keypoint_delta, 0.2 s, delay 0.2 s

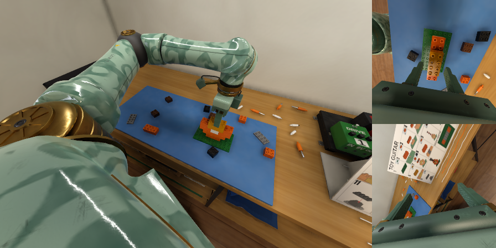R 457 166 -170, 34 74 57, 27 51 -82, 110. L 126 334 316, 1 100 0, 50 0 86, 51. Base. Head 47 49. Camera 464, 0 76 66, 100 0 0

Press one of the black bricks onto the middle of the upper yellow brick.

R500500500 L570508451530500467472501532 B500500500
